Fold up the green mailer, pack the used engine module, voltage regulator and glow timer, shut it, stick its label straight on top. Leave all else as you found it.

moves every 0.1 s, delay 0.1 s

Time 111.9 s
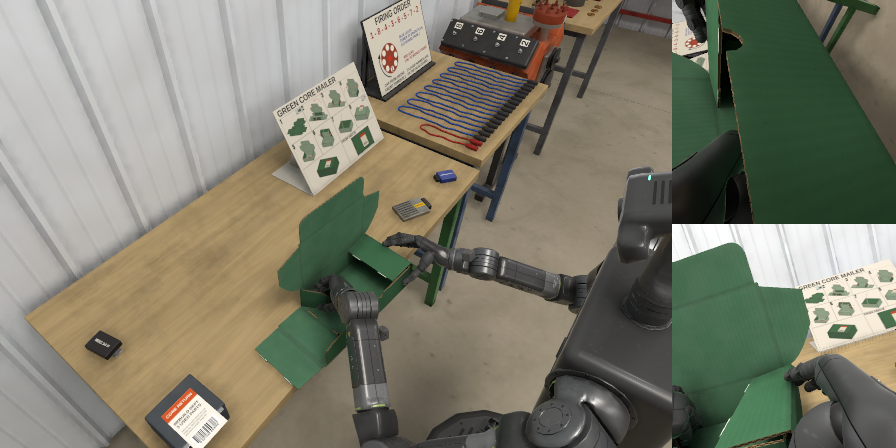C545 R540732444413545479461465585096t516490622i521604625m504608625r487607622l472604602e665744425 L491745419434574516467490406000t515463624i520450625m505452624r488456620l473452609e524725317

hold
hold
Rt501502501m501493501
hold
Rm501492501
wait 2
Rt500502500
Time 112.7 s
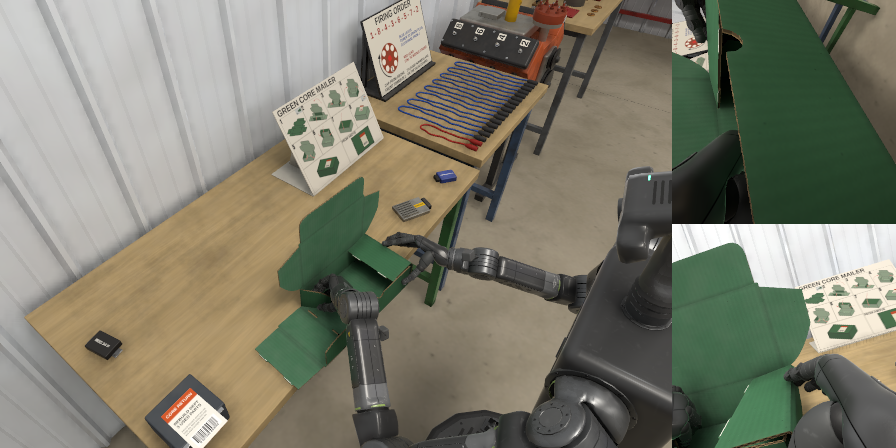C545 R540732444413545479461465585096t516490623i521604625m504607625r487607622l472604602e665744425 L491745419434574516467490406000t515463624i520450625m505452624r488456620l473452609e524725317

Rt500503501m501492502
Rt500502501
hold
Rm501492501
hold
hold
Rm501492501
hold
hold
Rm501491501
Rt500503500
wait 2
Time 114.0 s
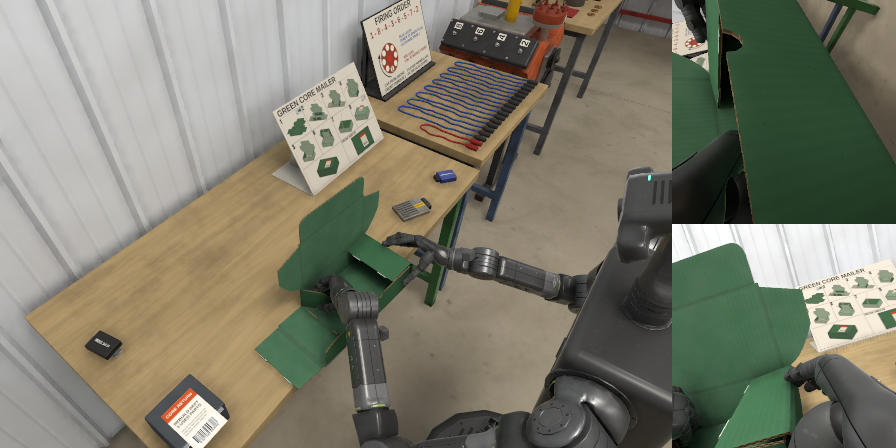C545 R540732444413545479461465585096t516490623i521604625m504607625r487607622l472604602e665744425 L491745419434574516467490406000t515463624i520450625m505452624r488456620l473452609e524725317

hold
Rt500503501
hold
hold
Rt500503501
hold
Rt500502500
hold
hold
Rt500503501m500491502
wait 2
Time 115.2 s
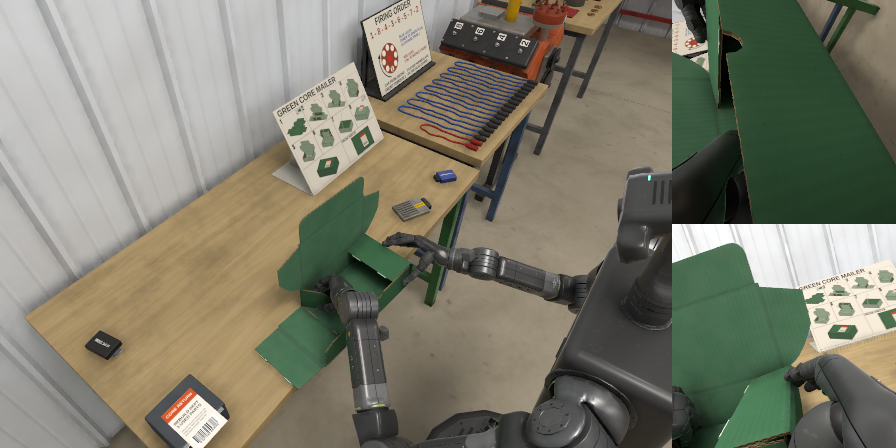C545 R540732444413545479461465585096t515490623i521604625m504606626r487607622l472604602e665744425 L491745419434574516467490406000t515463624i520450625m505452624r488456620l473452609e524725317

hold
Rt500502500
hold
Rm501491501
Rt500503501
hold
hold
hold
Rt500503501
Rt500502500
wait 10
Rm500492501
hold
hold
Rt501502501
hold
hold
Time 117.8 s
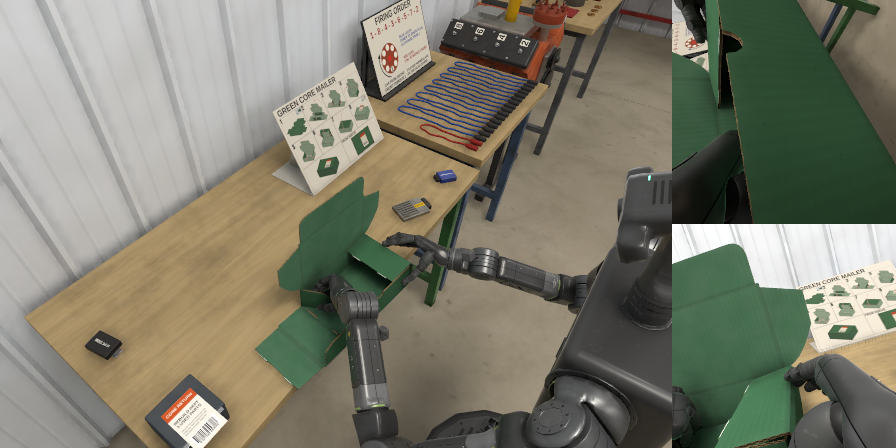C545 R539732444413545479461465585096t516490623i521604625m504606625r487607622l472604602e665744425 L491745419434574516467490406000t515463624i520450625m505452624r488456620l473452609e524725317

Rm501492500
hold
hold
hold
Rt500502500
Rm500493501
hold
Rm500493502
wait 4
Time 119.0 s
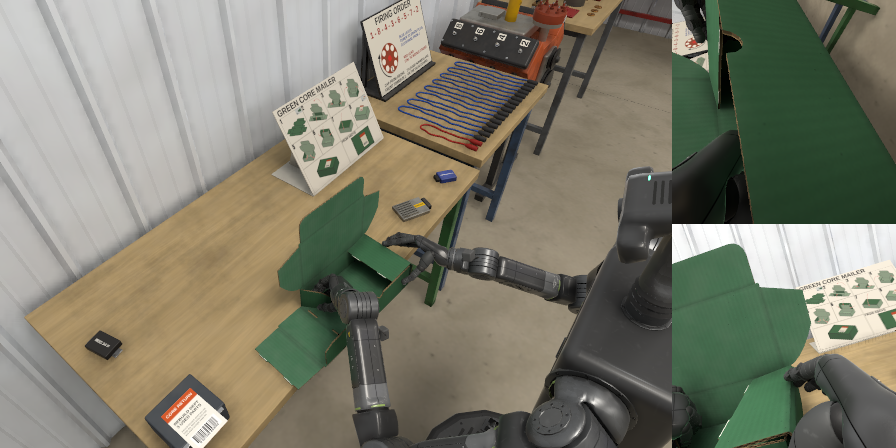C545 R540732444413545479461465585096t515490623i521604625m504606626r487607622l472604602e665744425 L491745419434574516467490406000t515463624i520450625m505452624r488456620l473452609e524725317

hold
hold
Rm501494502
hold
hold
hold
Rm500494501
hold
hold
hold
Rm500495500
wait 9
Rm501495501
hold
hold
hold
R497500500502500493500
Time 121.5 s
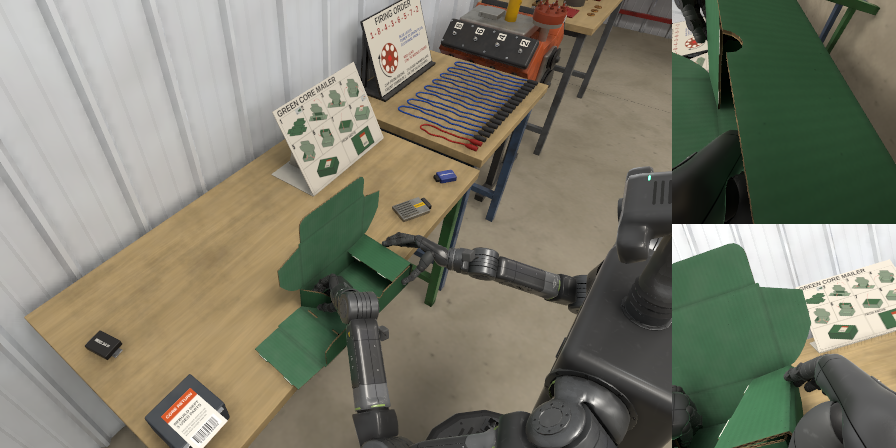C545 R539732444413545479461465585096t515490623i521604625m504606625r487607622l472604602e665744425 L491745419434574516467490406000t515463624i520450625m505452624r488456620l473452609e524725317

R496499500506500487500
R495499500508500483500m500496502
R495499499508501483500
R495499499508501483500
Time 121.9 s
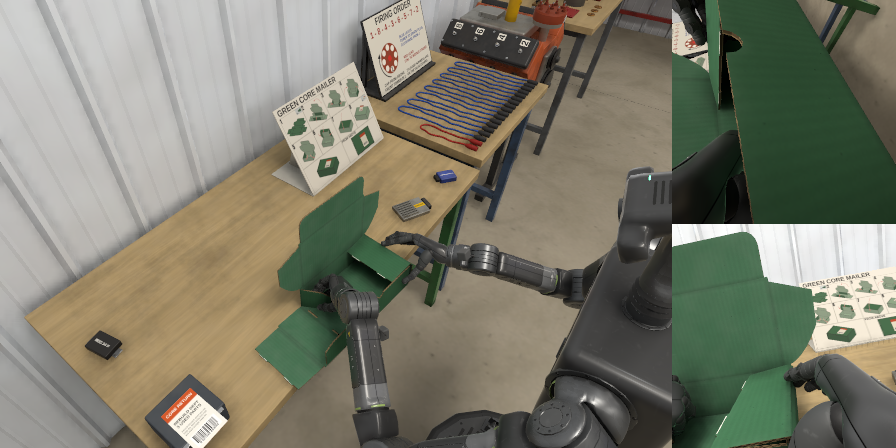C545 R539732444422560484456464582096t516490623i521604625m504606626r487607622l472604602e659742432 L491745419434574516467490406000t515463624i520450625m505452624r488456620l473452609e524725317

R495499499508501483500m500496501
R495499499508502482500
R495499499508502482500e470492514
R495499498508502482500m501497501e469491513
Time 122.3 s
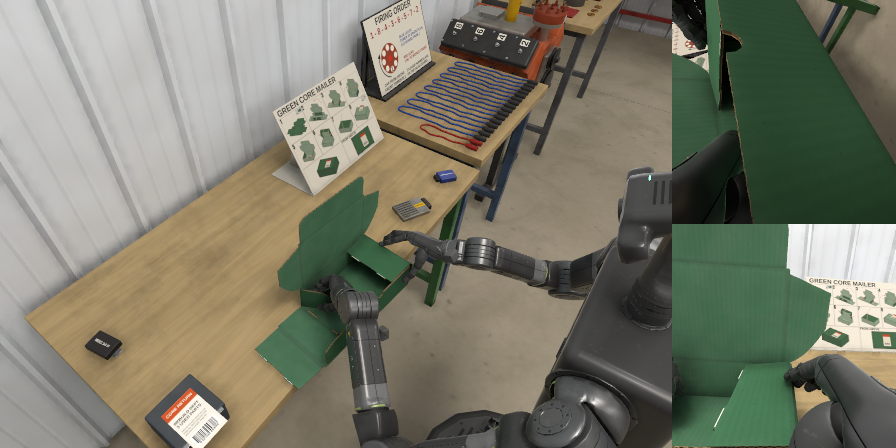C545 R539731444437578496451465580096t516490622i521604625m503606626r487607622l472604602e649740437 L491745419434574516467490406000t515463624i520450625m505452624r488456620l473452609e524725317

R495499499508502482500m501497500
R495498498508502483500t499502500
R495498498508500483500m502498500
R495497498508498482500
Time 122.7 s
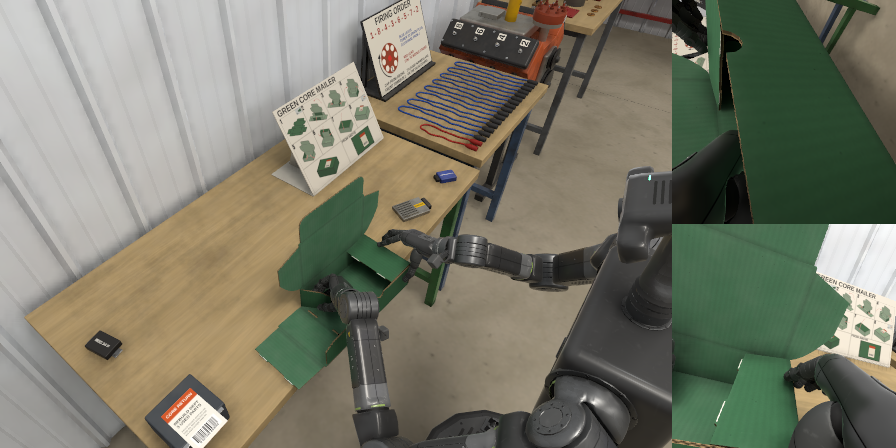C545 R538731444459591510446467577096t516490622i521604625m502605625r487607622l472604602e636736440 L491745419434574516467490406000t515463624i520450625m505452624r488456620l473452609e524725317

R494497498508496482500t499502501m504499501
R493497497506492484500
R493498497505488486500
R493500496503485488500m505500500
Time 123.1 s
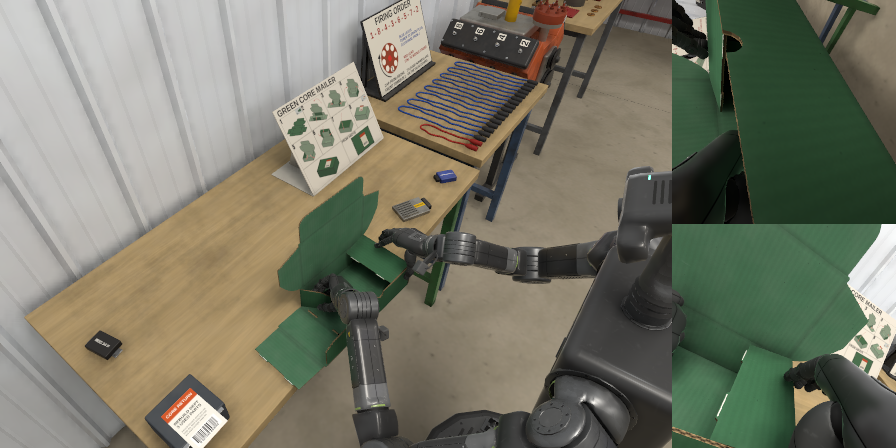C545 R537730444477596516435472571096t515490623i521604625m501605626r487607622l472604602e627731443 L491745419434574516467490406000t515463624i520450625m505452624r488456620l473452609e524725317

R493501495501483490500m506500500
R496502498500489494500m504499500
Rm501499500
R500501501499499499500
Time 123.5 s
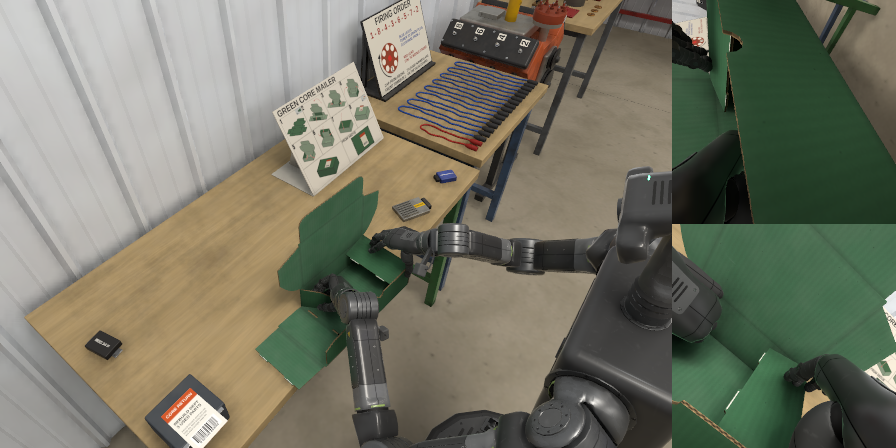C545 R535730442484597516421478557096t515490623i521604625m507606625r487607622l472604602e625728446 L491745419434574516467491406000t515462624i521450625m505452624r488456620l473452609e524725317

R500500501
hold
Rt500501500m499498500
hold
Rm498498500
Rt501502501
Rt501501500m498499500
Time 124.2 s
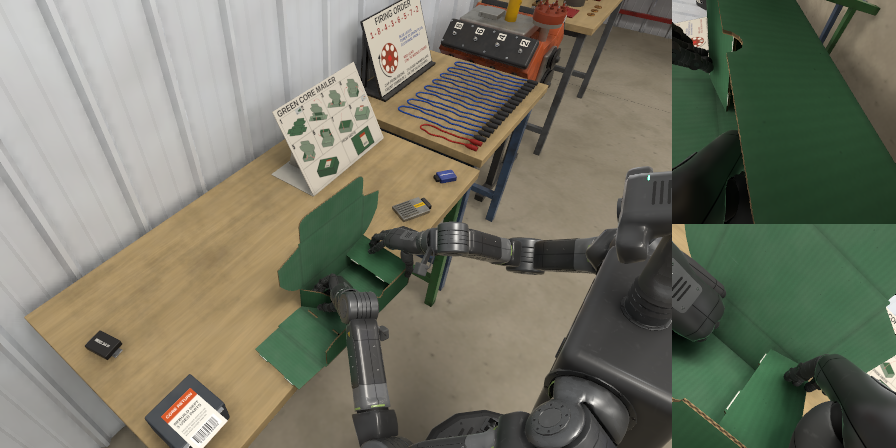C545 R535730442485598515421479557096t515491623i521604625m505606625r487607622l472604602e625728446 L491745419434574516467491406000t515463624i521450625m505452624r488456620l473452609e524725317

Rt501502501m498499501
Rm498499501
Rm498499501
Rt500502500
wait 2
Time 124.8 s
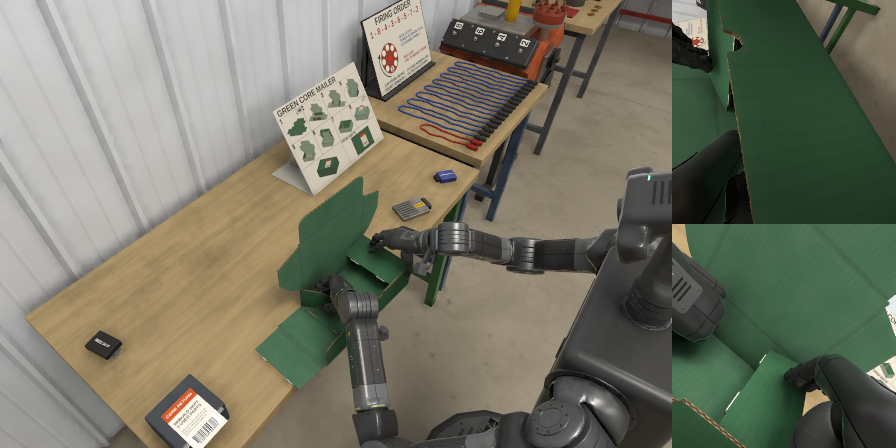C545 R535730442485598515421479557096t516491623i521604625m504606626r487607622l472604602e625728446 L491745419434574516467491406000t515462624i521450625m505452624r488456620l473452609e524725317

hold
Rm499499500
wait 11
Rt499502500
hold
hold
hold
hold
hold
Rm500500499
hold
hold
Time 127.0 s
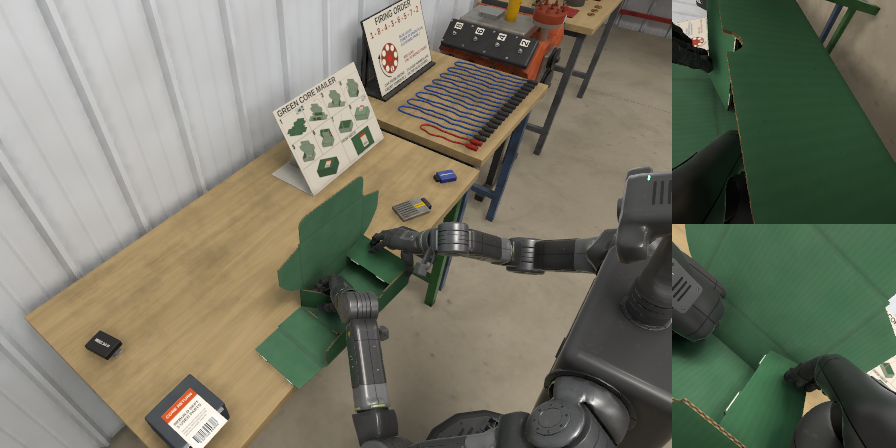C545 R535730442485598515421479557096t515491622i521604625m504606625r487607622l472604602e625728446 L491745419434574516467491406000t515463624i521450625m505452624r488456620l473452609e524725317

Rm500499501
hold
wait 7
R498503501501496495500t500501500
R496505500502492489500
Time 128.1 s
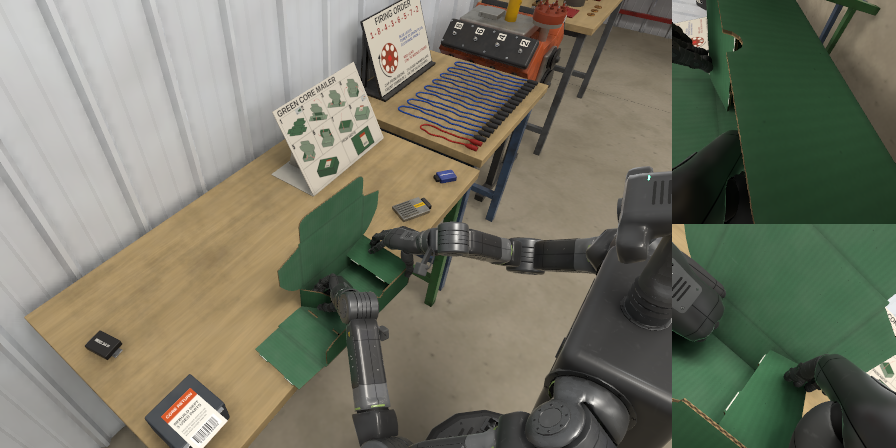C545 R535730442486598516419480556096t516491622i521604625m504606625r487607622l472604602e625728446 L491745419434574516467491406000t515462624i521450625m505452624r488456620l473452609e524725317

R495507499502489486500
R495508498501489486500
R496509498500489486500t498502501r501499500
R497509499499489487500r501498501e490489506
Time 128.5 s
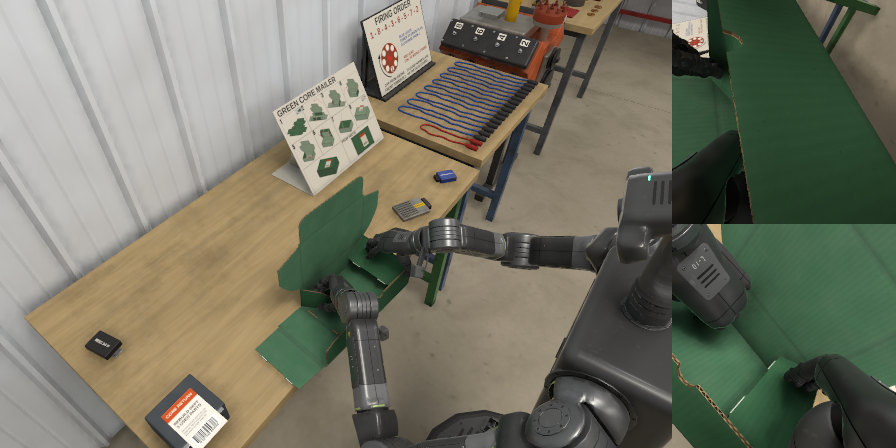C545 R534732441503598518410495542096t517490622i521604625m504606625r487609621l472604602e619723448 L491745419434574516467491406000t515462624i521450625m505452624r488456620l473452609e524725317

R499507500498493492500r500497501
R500504501m500501500
Rr500496501
hold
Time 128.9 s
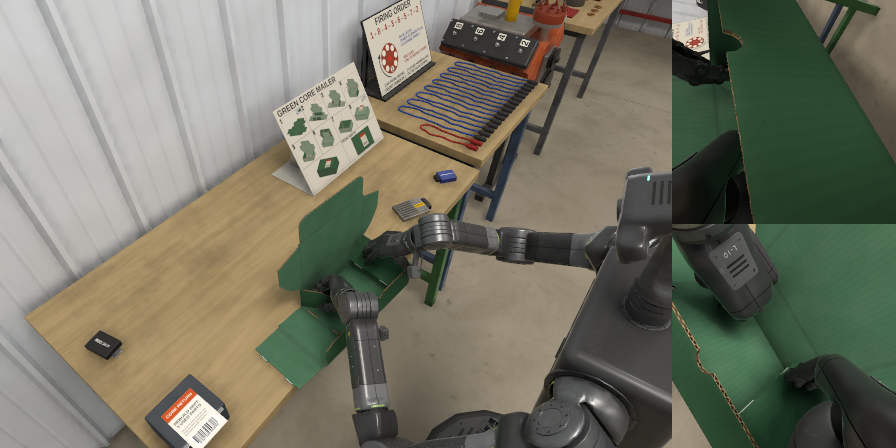C545 R534734441508598517407501537096t516489623i521604625m504607626r488608621l472604602e618721449 L491745419434574516467491406000t515462624i521450625m505452624r488456620l473452609e524725317

Rt498503501r500496501
Rr500496501
hold
Rt498504500r499496501
hold
Rr499496502
Rt498503501
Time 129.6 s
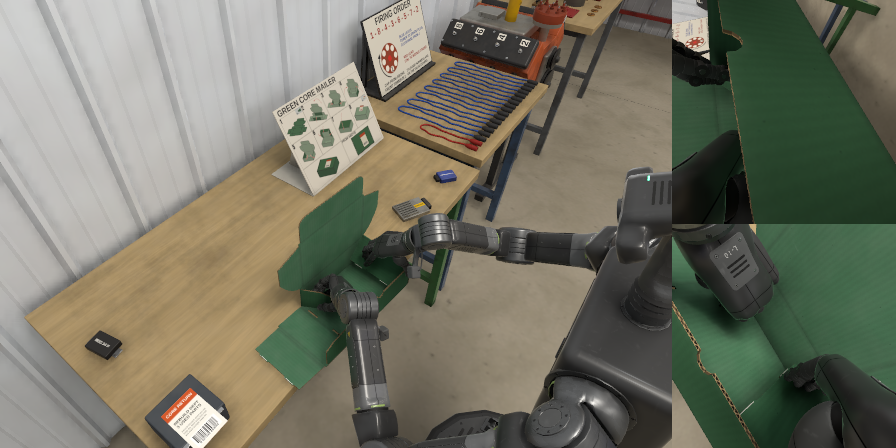C545 R534734441508598517407501537096t516490622i521604625m504607626r488608621l472604602e618722449 L491745419434574516467491406000t515462624i521450625m505452624r488456620l473452609e524725317

Rr499495502
Rt498504501
hold
Rt498504501
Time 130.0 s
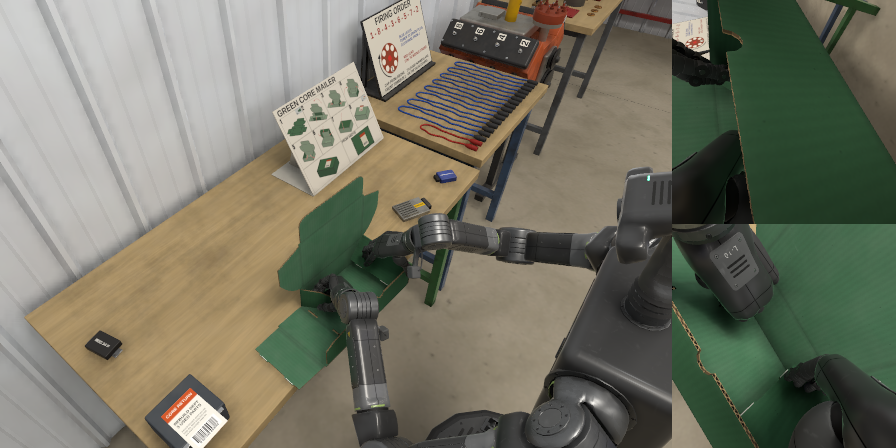C545 R534734441508598517407501537096t515489623i521604625m504607626r488606622l472604602e618722449 L491745419434574516467491406000t515462624i521450625m505452624r488456620l473452609e524725317

Rr500496501
hold
Rr500496500
Rt498503501
Rr499497500
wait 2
Rr499498501
R500501502500500500500
hold
R503502500500499500500r499499501
R509504495499496501500t500504501
R514506493497490502500t500503500
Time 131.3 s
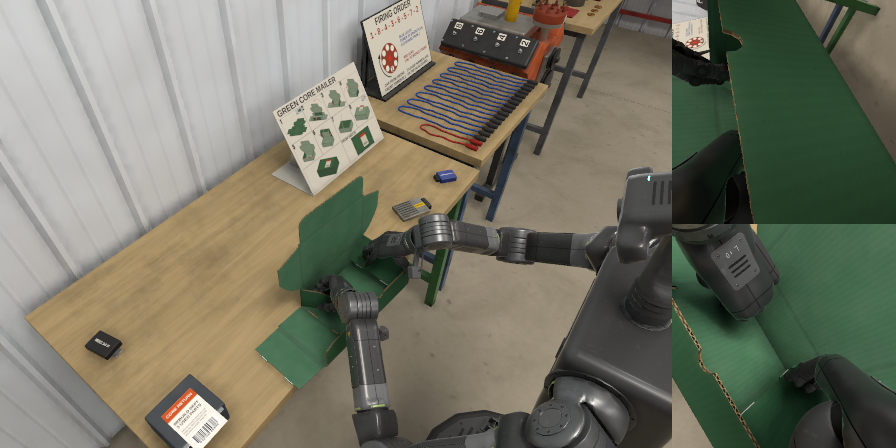C545 R535734440507598517406501534096t514490623i521604625m504607626r487607622l472604602e619722449 L491745419435574516467491406000t515463624i521450625m505452624r488456620l473452609e524725317

R515505498496484502500
R512503505496480501500
R509502509497479500500t500499500
R506502510497479500500t501498501
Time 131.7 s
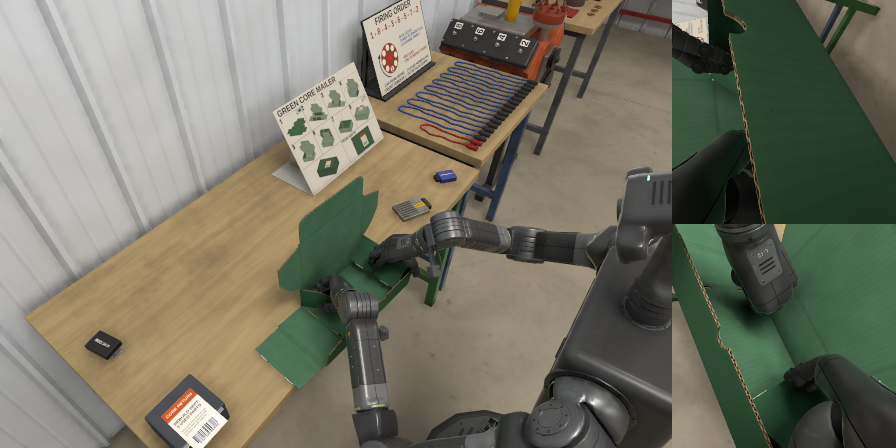C545 R540736440501599514400500509096t514492623i521604625m504607626r487607622l472604602e629723454 L491745419434574516467491406000t515463624i521450625m505452624r488456620l473452609e524725317

R504502510496480500500t501496500
R502502510496481500500t500500501i500499501m500497500r500494500l500498501
R500501510497484500500
R497502508498486499500t500504501i500496501m500496500r501500500l500498501
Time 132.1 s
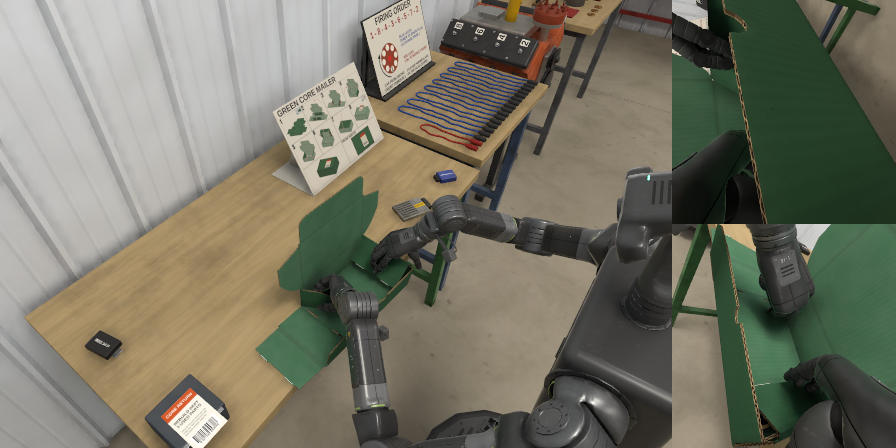C545 R541736444498599510402500482096t515490624i521603625m504604625r487604621l472602603e634720458 L491745419434574516467491406000t515463624i521450625m505452624r488456620l473452609e524725317

R496502507498487499500t500504501m501500500r501499500l500498501
R496501507498487499500t500510502i500495501m500499500l500496502
R496500507498487500500i500496501m500499500r500499500l500497502
R495501507498487500500r500499500l500497502
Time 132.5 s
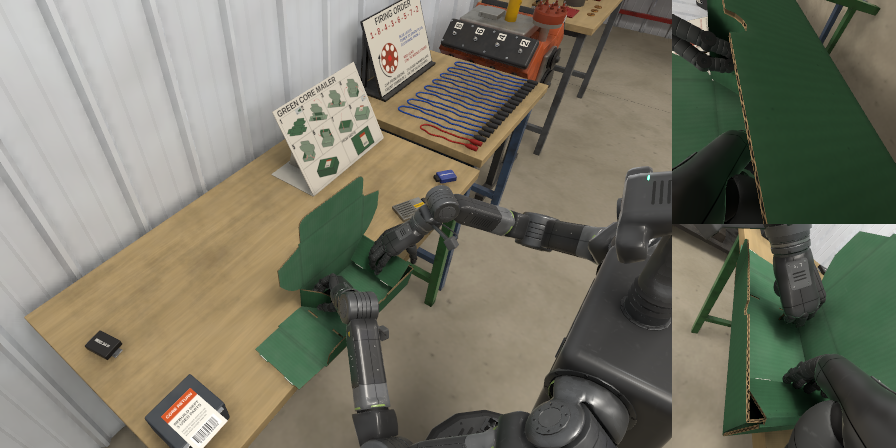C545 R539737446497600508406500466089t515497625i521598626m504603625r488603621l472599605e633717459 L491745419434574516467490406000t515463624i521450625m505452624r488456620l473452609e524725317

R495502506498487499500t500503500i500498500m500499500
R494501506498487499500m500499500
R494501506498486499500t500501500m500499500r500499500
R494501506499487499500t500501500i500498500m500498500r500499500l500499501
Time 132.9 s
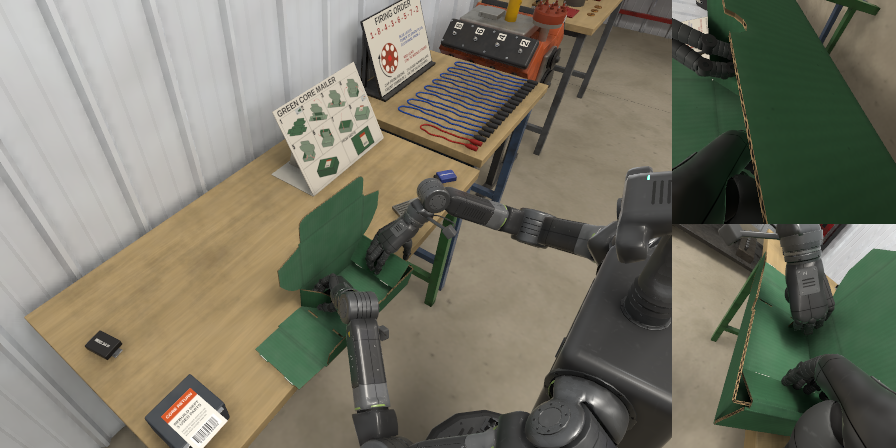C545 R537737448497600504414500448082t515502626i521596626m504602625r488603621l472597606e629715460 L491745419434574516467490406000t515463624i521450625m505452624r488456620l473452609e524725317

R495501505499487499500t500502500r500499500
R495501504499487499500r500498500
R494501504499487499500i500498500m500499500l499500500
R494501504499488499500t500501500m500498500l500501500
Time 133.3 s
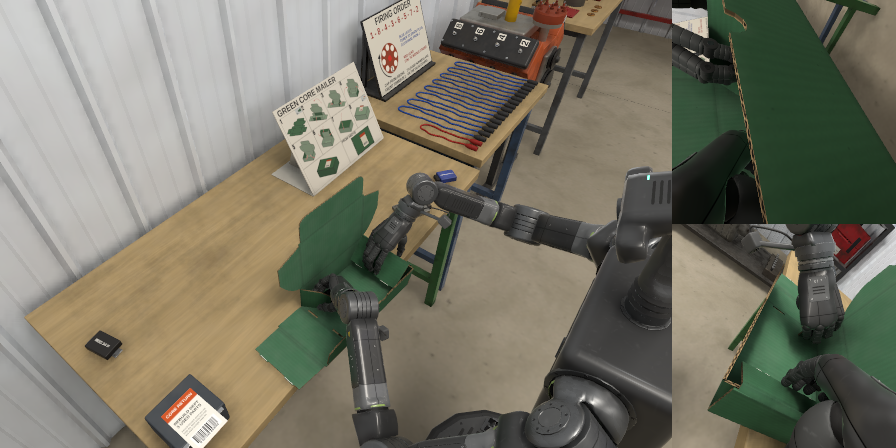C545 R535738450498600502426500433079t515504626i521595626m504600625r488601621l473594607e623712459 L491745419434574516467490406000t515463624i521450625m505452624r488456620l473452609e524725317

R495502502499492499500r499498500
R495502500500496500500t500501500i500498500l500501500
R495502498t500501500m500499500l500499500
R495501498t500501500r500498500
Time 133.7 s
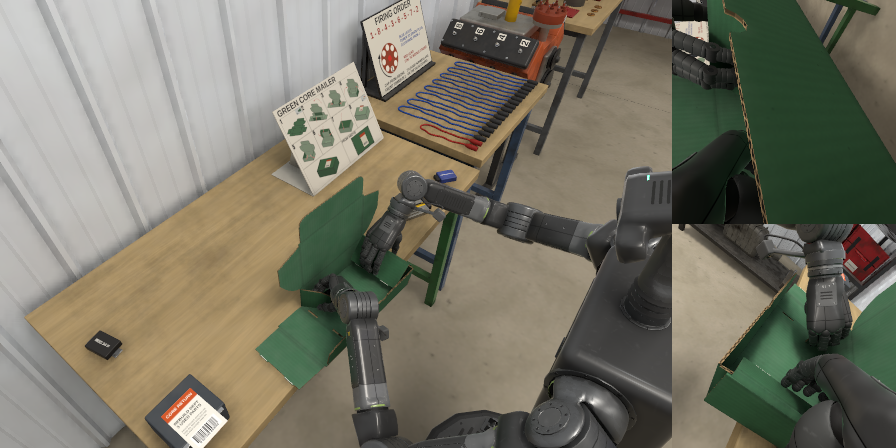C545 R532738450498600501433500425076t515505626i521593626m504599625r487599621l472595607e619711459 L491745419434574516467490406000t515463624i521450625m505452624r488456620l473452609e524725317

R496501498t500501500m500499500
R496501498t500501500i500499500m500499500l499502499
Rt500501500m500499500r500498500
Rt500502500i500498500m500499500l499503499
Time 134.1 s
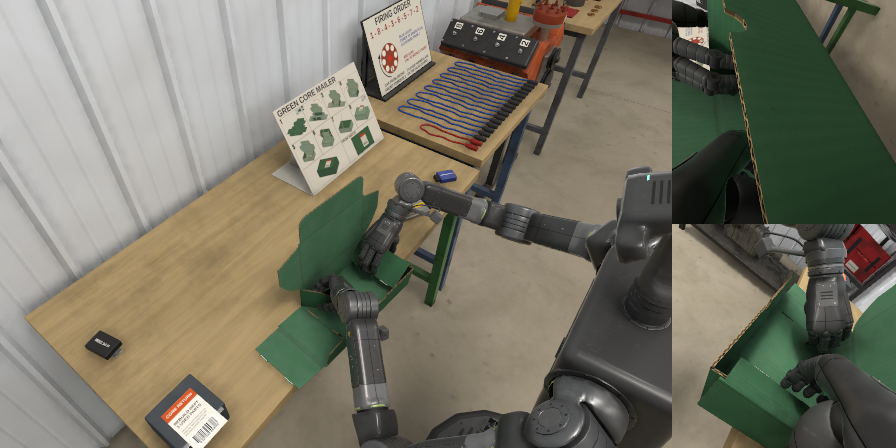C545 R531739449498600501433500426074t515506626i521592626m504597625r487597621l473590609e618711458 L491745419434574516467491406000t515463624i521450625m505452624r488456620l473452609e524725317

Rt500503500i500498500m500498500r500498500l499503499
Rt500501499i500499500m500499500r500498500l499502499
Rt500501499i500499500m500499500
Rt500501499i500498500m500498500r500498500l499500500
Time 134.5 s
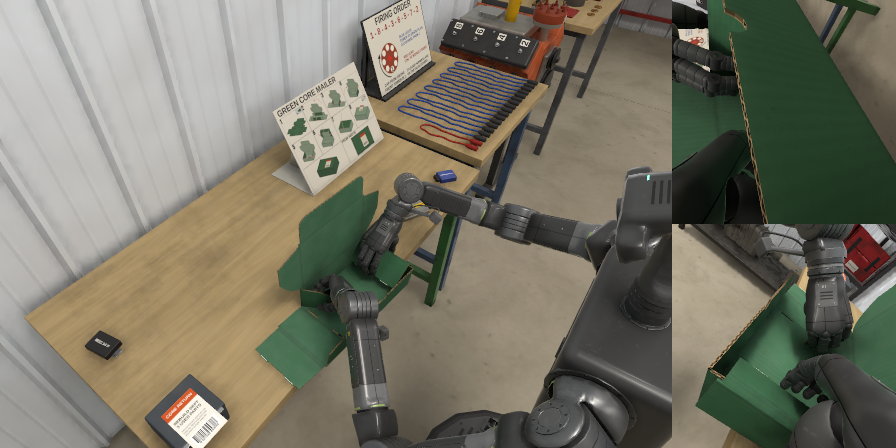C545 R531739449498600501433500426071t515508625i521591626m504596625r487595621l473590609e618711458 L491745419434574516467491406000t515463624i521450625m505452624r488456620l473452609e524725317

Rt500503500i500496500m500497500l499500500
Rt500503500i500495500m500496500r500498500l500499500
R501499501t500504500i500495500m500496500l500499500
Ri500496500m500497500r500498500l500500499
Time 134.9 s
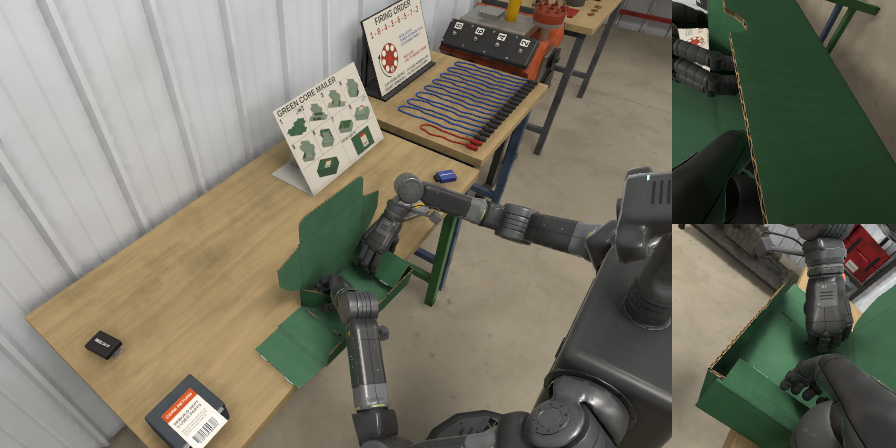C545 R531739449498600501433500426064t515511625i521588626m504592625r487593621l473585610e618711458 L491745419434574516467491406000t515463624i521450625m505452624r488456620l473452609e524725317

Rt500504500i500495500m500497500l499500499
R500500500t500504500i500495500m500497500r500498500l499500499
Ri500495500m500496500l499500498
Rt500504500i500495500m500496500r500498500l499500498
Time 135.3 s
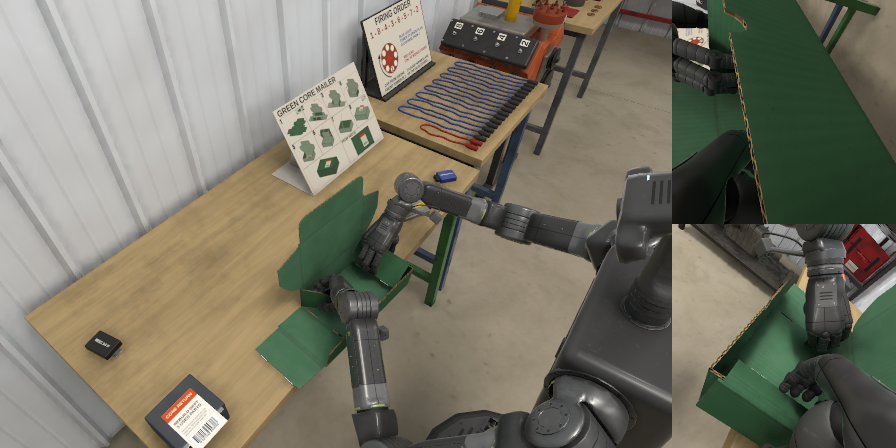C545 R531739449498600501433500426057t515515625i521585626m504589625r487591621l474582611e618711458 L491745419434574516467491406000t515463624i521450625m505452624r488456620l473452609e524725317

Rt500503499i500494499m500496499l499499498
Rt500504499m500497500r500498500l499498499
Rt500504499i500494500m500496500l500497500
Ri500495500l500497500
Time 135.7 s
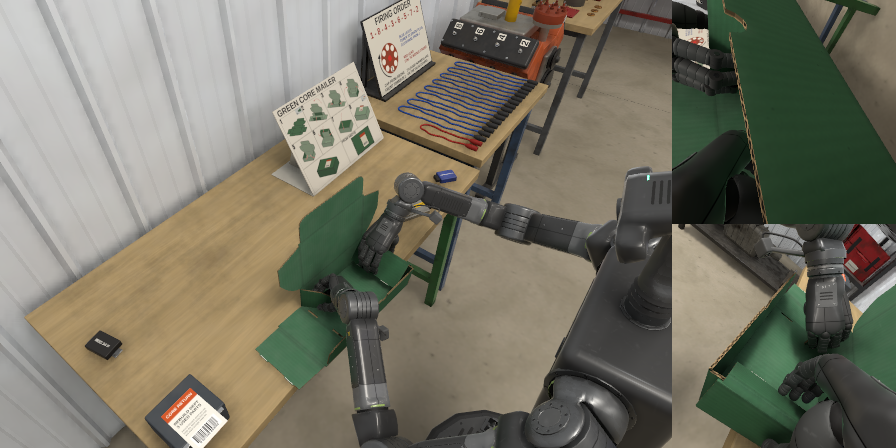C545 R531739449498600501433500426048t515519624i521580625m504583625r487589621l472580609e618711458 L491745419434574516467491406000t515463624i521450625m505452624r488456620l473452609e524725317

Rt500504500i500494500m500497500r500498500l500497500
R499500501500500499500t500506500i500494500m500497500
R499500502501500499500t500507499i500494500m500497500l500498500
R498500502t500509498i499493499m500497499r500498500l500498500
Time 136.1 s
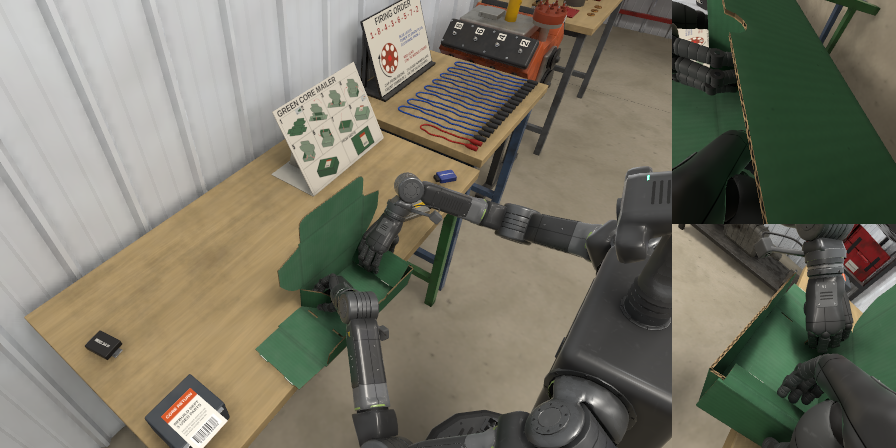C545 R531739449499600501433500426044t516520624i521577626m504580625r488587621l473577609e618710458 L491745419434574516467490406000t515463624i521450625m505452624r488456620l473452609e524725317

R498502502501500499500t500511498i499493499m500497500l500497500
R497505504503500499500t500511498i499492499m500497500r500498500
R496508505504500498500t499512498m500497500r500498500l500498500
R496510506504500498500t499513497i500492499m500497499r500498500l500498500
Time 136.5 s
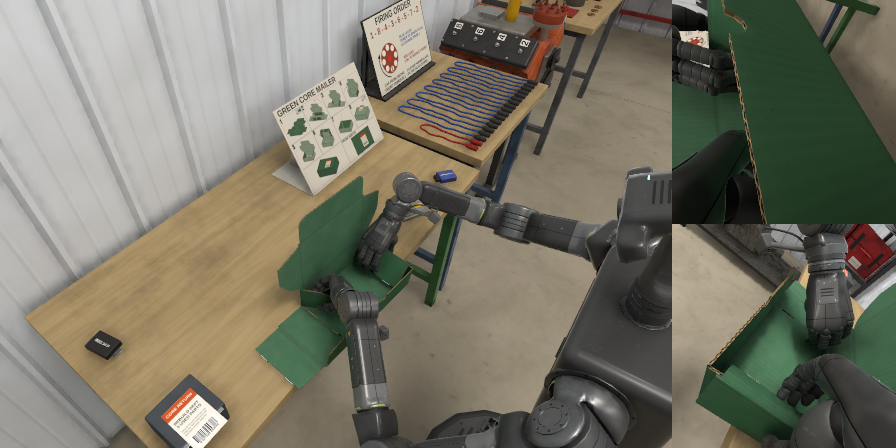C545 R530740451500600504433503426037t517523624i521574625m504576625r488585621l473574609e616709458 L491745419434574516467490406000t515463624i521450625m505452624r488456620l473452609e524725317

R496511506503500498500t498514497i500491499m500497500r500498500
R496513506503500498500t498515497m500497500r500498500
R497513506t498516496i499490498r500497500l500499500
R499512506502500498500t498517496
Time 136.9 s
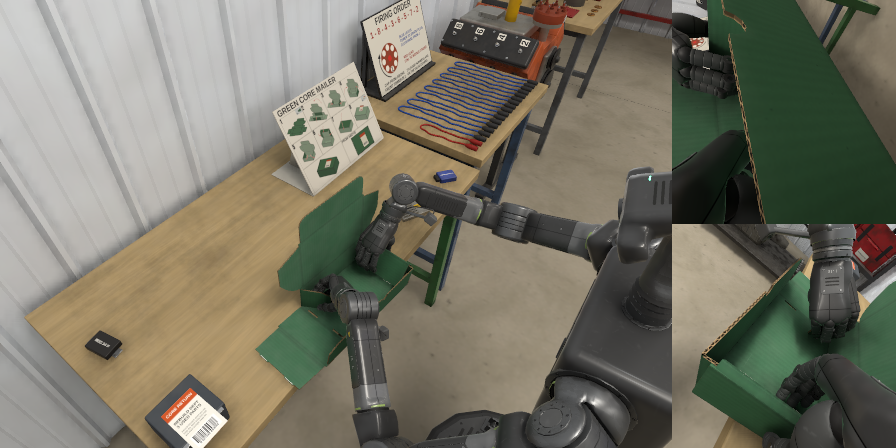C545 R529742452502600508434507426035t517524624i522573625m504574625r488582621l473572609e615709457 L491745419434574516467491406000t515462624i521450625m505452624r488456620l473452609e524725317

Rt499518495i499489498r500497500
R500510505502501498500t500519495i499488498m500496499r500497500
R500510505502501498500t500520495
Rt500520494i499487498r500497500
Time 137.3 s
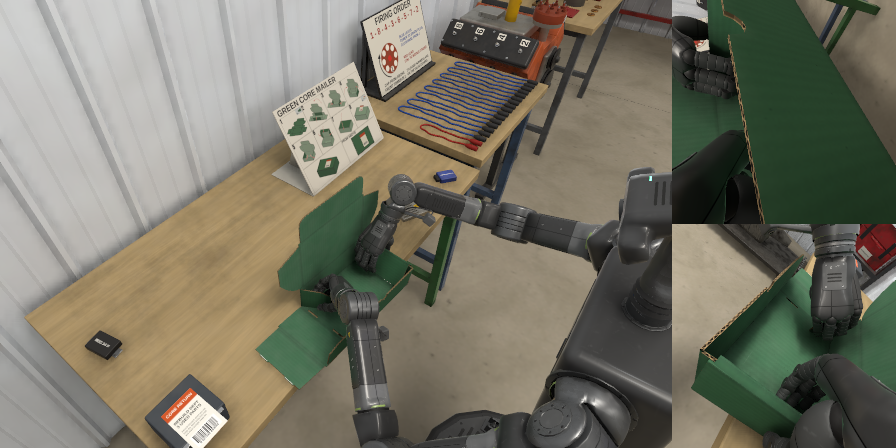C545 R529742452503600509434508426034t517525624i522573625m505575625r488579621l473572609e614708457 L491745419434574516467491406000t515462624i521450625m505452624r488455620l473452609e524725317

R501509505t500521494r500497500
Rt500522493i499486497m500495499r500497500
R501509506500500499500t501523493i499485497r500497500
R502509507496500503500
